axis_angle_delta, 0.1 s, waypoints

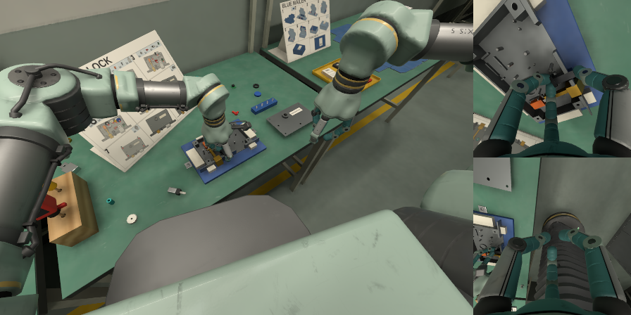R 347 -335 169, 0 0 -100, -100 0 0, 20, tips 0 -12 147, 18 11 147, -18 10 146. L 478 -84 34, 6 -6 -100, -97 -26 -4, 26, tips 0 45 146, 11 -5 147, -4 -5 145. Base. Camera 94 -23 541, 54 -17 -82, -29 -96 0

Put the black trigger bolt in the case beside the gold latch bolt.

right position: 0.0 0.0 0.0; rotation: 0.19 -0.97 -0.18 0.3; gripper: 1.9; thumb: 0.0 0.1 0.1; index: 0.1 0.0 0.0; middle: 0.0 0.0 0.0
left position: -0.1 0.0 -0.2; rotation: -0.25 0.24 0.94 0.8; gripper: 1.0; thumb: 0.0 -0.8 -0.2; index: -1.3 0.2 -0.4; middle: -1.2 0.5 0.4
base: 0.0 0.0 0.0
